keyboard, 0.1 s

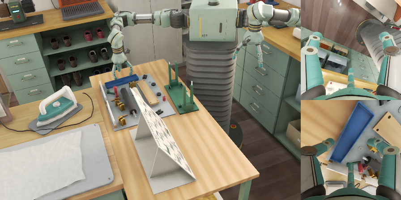R -258 894 1513, 0 100 0, 40 0 -92, 92, tips 0 -54 147, 46 27 146, -46 27 146. L 448 721 1283, 0 100 0, -97 0 23, 142, tips 0 82 147, 71 -41 147, -71 -41 147. Base. Camera 1875, -5 59 80, 100 9 0

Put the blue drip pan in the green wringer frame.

R> a1
